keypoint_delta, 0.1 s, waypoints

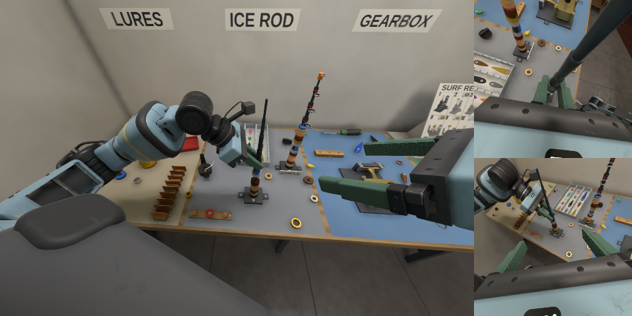R 169 171 152, -44 63 64, 82 0 57, 110. L 57 324 299, 69 72 0, 2 -1 -100, 19. Base. Head 26 46. Camera 504, 0 72 70, 100 0 0

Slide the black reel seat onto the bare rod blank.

R500500501501501498499501500 L500525500500500504500500495 B500500500 E501498
